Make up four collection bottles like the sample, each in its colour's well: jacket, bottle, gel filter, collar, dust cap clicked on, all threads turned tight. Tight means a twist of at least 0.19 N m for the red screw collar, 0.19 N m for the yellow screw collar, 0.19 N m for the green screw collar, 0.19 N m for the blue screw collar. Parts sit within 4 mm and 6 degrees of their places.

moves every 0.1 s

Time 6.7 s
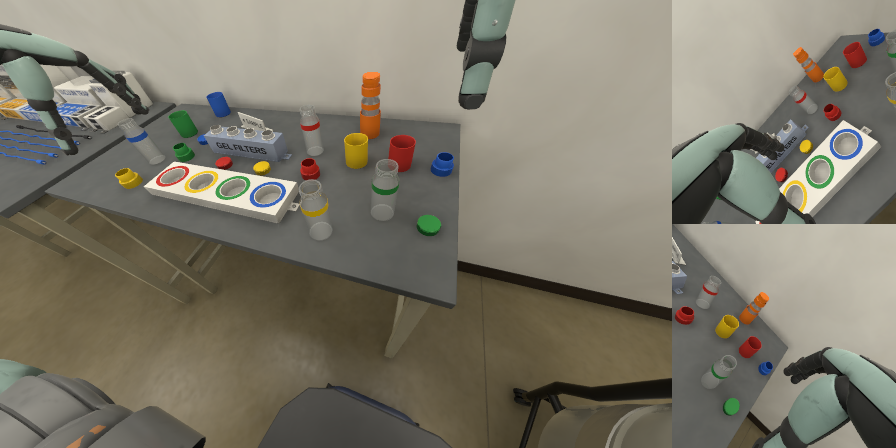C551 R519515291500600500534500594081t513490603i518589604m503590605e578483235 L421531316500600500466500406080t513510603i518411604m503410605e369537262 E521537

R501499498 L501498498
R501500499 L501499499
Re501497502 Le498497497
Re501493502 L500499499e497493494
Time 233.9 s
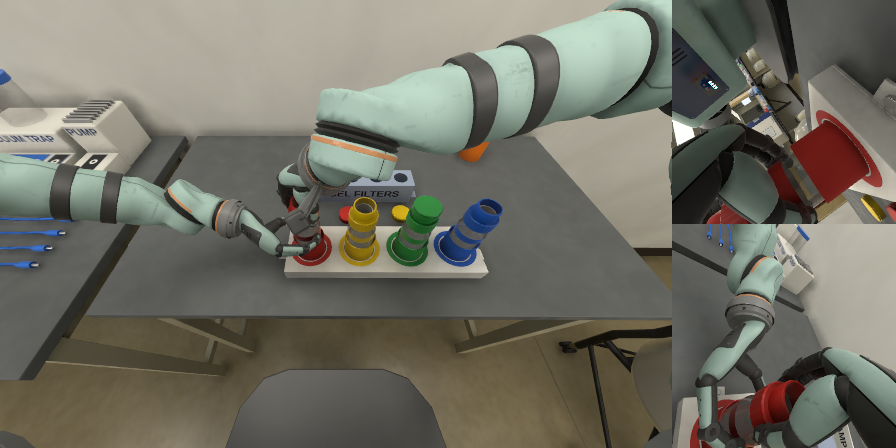C554 R483575305500600499438501578041t513513604i518566605m504567605e572515293 L484588305583529547450500587041t513492605i518438605m503438605e386529276 E500543

R499502499501552500500t503529492i499481496
R500501500501555500500m500489498
R501501500500556500500
R501501499500556499500
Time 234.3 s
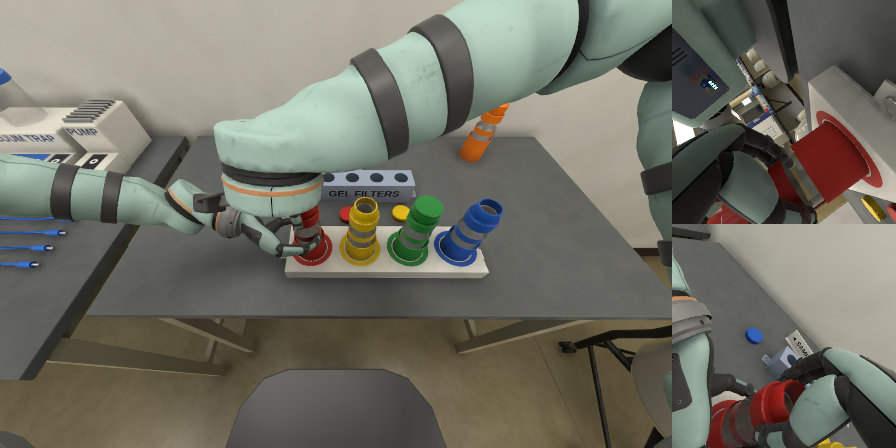C554 R483575306499600499516501599041t513513604i519566605m503567605e553507291 L485588305583529547451500587041t512491605i518437605m504437605e387529277 E500543

R501501499501555499500e453500494
R501501499501555499500
R502501499500555500500t503528493
R502501498500555500500
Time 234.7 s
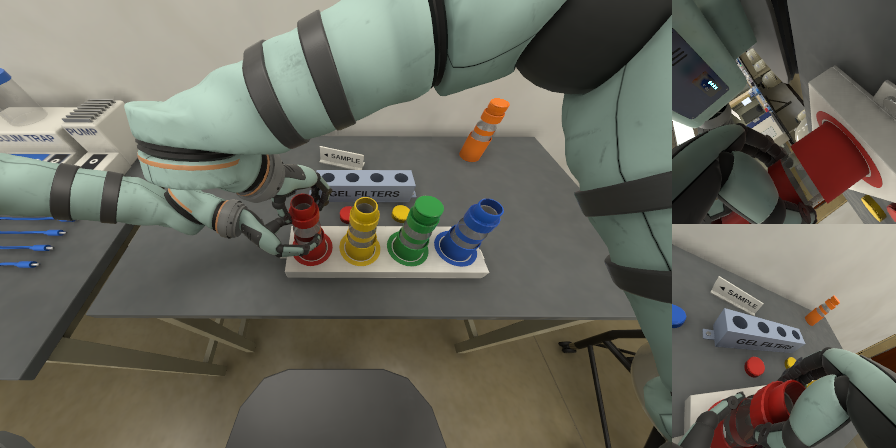C554 R484575306500600500584500555041t513513604i519566605m503567605e535507288 L485588305583529547450500587041t512491605i518437605m504437606e387529276 E500543

R502501498500555500500
R501501498500555500500e482521504
R501502498500555500500
R502502498499555500500
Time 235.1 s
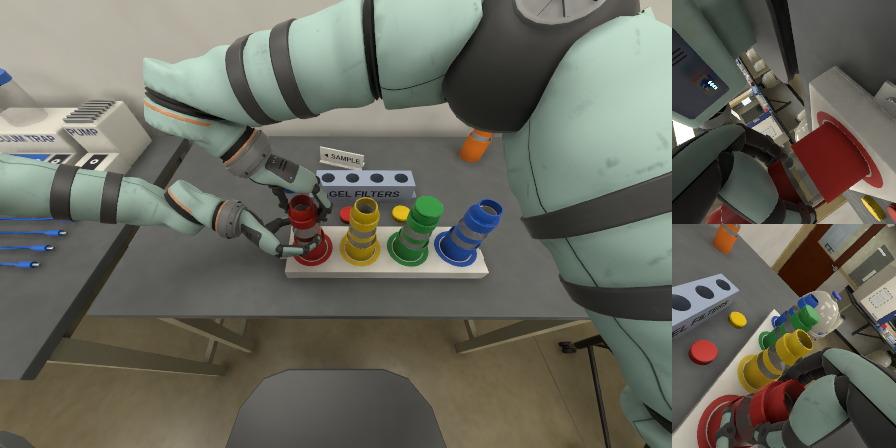C554 R484575307500600501597500474041t514513605i519566605m503567605e528515289 L484589305583529547450500587041t512491605i518437605m504437606e387529276 E500543

R502502498499554500500e504522511
R501502498500555501500 Lt503466491i499521494
R501502498500555501500
R501502498499554500500
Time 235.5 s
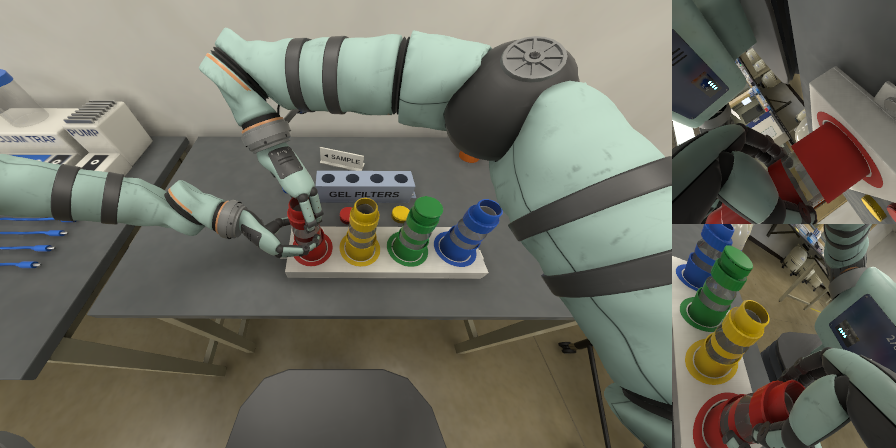C554 R484575306500600501546501411041t515513605i519566605m503567605e535526295 L484589305583529547450500587041t512491605i518437605m504437605e387529277 E500543

R501502498499555500500
R501502498500555501500
R501502498500555501500t500528492m501490498
R501502498499555501500
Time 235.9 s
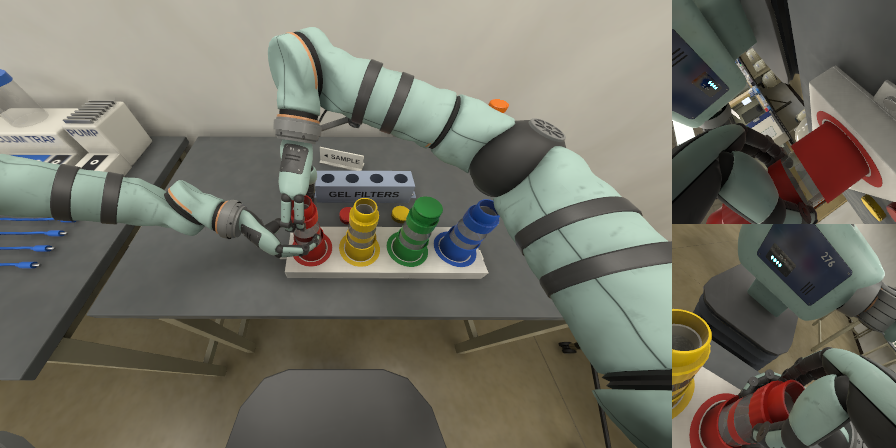C554 R484576306500600501466501406041t515512605i519565605m504567605e552545301 L484589305583529547450500587041t513491605i518437605m504437605e387529276 E500543

R500502499499554501500e533548498
R500501499499547501500
R500501499499536501500t500522495i498486497m500492498
R501498501500501500500t500507499i499495499m500497499 L500499500
